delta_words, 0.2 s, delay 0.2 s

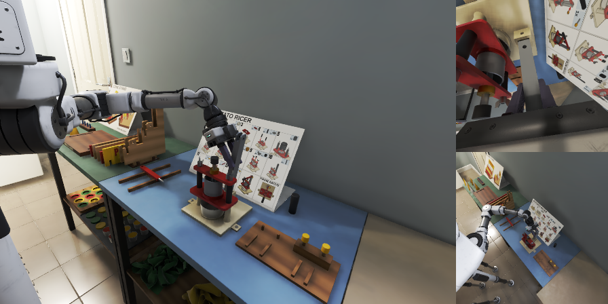R 39 291 617, 46 81 -37, 62 0 78, 28. Base. Camera 456, 2 38 92, 100 -6 0

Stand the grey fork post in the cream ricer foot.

R left 1 down 3 tipaway 0 close 28
